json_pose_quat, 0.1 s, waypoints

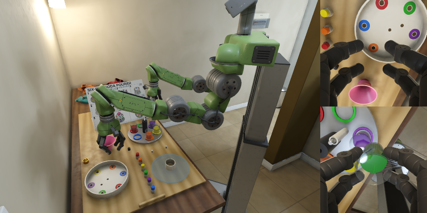R 496 12 173, 0 0 -100, -25 -97 0, 25, tips 19 -21 146, 18 20 146, -18 21 146, -18 -21 146. L 494 478 193, 0 0 -100, 55 84 0, 26, tips 19 21 146, 18 -21 146, -18 -21 146, -18 22 146. Base. Camera 57 963 719, 34 -82 -46, -93 -38 -1
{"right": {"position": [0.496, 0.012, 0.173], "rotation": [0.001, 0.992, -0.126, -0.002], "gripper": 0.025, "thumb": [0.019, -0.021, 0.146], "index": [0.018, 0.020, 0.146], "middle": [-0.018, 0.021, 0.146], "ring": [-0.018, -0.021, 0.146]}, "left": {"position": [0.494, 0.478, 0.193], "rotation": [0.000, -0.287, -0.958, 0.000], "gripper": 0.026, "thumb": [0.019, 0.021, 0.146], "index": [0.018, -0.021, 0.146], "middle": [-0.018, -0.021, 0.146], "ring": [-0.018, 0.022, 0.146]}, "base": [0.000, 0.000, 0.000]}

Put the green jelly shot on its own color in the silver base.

{"right": {"position": [0.513, 0.022, 0.185], "rotation": [0.000, 0.992, -0.126, -0.001], "gripper": 0.010, "thumb": [0.018, -0.013, 0.144], "index": [0.017, 0.011, 0.143], "middle": [-0.019, 0.009, 0.142], "ring": [-0.019, -0.009, 0.142]}, "left": {"position": [0.495, 0.478, 0.192], "rotation": [0.001, -0.292, -0.957, 0.001], "thumb": [0.019, 0.022, 0.146], "middle": [-0.018, -0.020, 0.146]}, "base": [0.000, 0.000, -0.001]}
